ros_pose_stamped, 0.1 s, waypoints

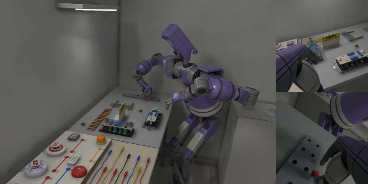R 210 -357 861, -1 0 -100, -73 68 1, 16, tips 15 25 124, 15 68 126, 6 43 74, -10 40 66. L 361 297 1062, -27 -32 -91, -76 64 0, 96, tips 15 12 123, 21 -106 124, 4 -106 125, -13 -107 122. Base. Camera 1111 1274 1582, -42 -84 -35, -90 43 5
right_pose: {position: {x: 0.2096, y: -0.3568, z: 0.8613}, orientation: {x: 0.399, y: -0.917, z: -0.003, w: 0.002}}
right_gripper: {position: 0.0156}
right_thumb: {thumb_x: 0.0148, thumb_y: 0.0249, thumb_z: 0.1242}
right_index: {index_x: 0.0154, index_y: 0.0676, index_z: 0.1256}
right_middle: {middle_x: 0.0059, middle_y: 0.0433, middle_z: 0.0745}
right_ring: {ring_x: -0.0099, ring_y: 0.0403, ring_z: 0.0662}
left_pose: {position: {x: 0.3609, y: 0.2972, z: 1.0623}, orientation: {x: 0.411, y: -0.886, z: 0.092, w: 0.196}}
left_gripper: {position: 0.0960}
left_thumb: {thumb_x: 0.0150, thumb_y: 0.0120, thumb_z: 0.1231}
left_index: {index_x: 0.0211, index_y: -0.1057, index_z: 0.1242}
left_middle: {middle_x: 0.0040, middle_y: -0.1062, middle_z: 0.1253}
left_ring: {ring_x: -0.0125, ring_y: -0.1069, ring_z: 0.1215}
base: {forward: 0.0000, left: 0.0000, turn_left: 0.000}

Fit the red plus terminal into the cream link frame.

right_pose: {position: {x: 0.2096, y: -0.3568, z: 0.8593}, orientation: {x: 0.413, y: -0.911, z: 0.001, w: 0.004}}
right_gripper: {position: 0.0157}
right_thumb: {thumb_x: 0.0148, thumb_y: 0.0257, thumb_z: 0.1241}
right_index: {index_x: 0.0144, index_y: 0.0685, index_z: 0.1256}
right_middle: {middle_x: 0.0058, middle_y: 0.0432, middle_z: 0.0745}
right_ring: {ring_x: -0.0098, ring_y: 0.0404, ring_z: 0.0659}
left_pose: {position: {x: 0.3607, y: 0.2975, z: 1.0622}, orientation: {x: 0.413, y: -0.885, z: 0.091, w: 0.194}}
base: {forward: 0.0000, left: 0.0003, turn_left: 0.000}
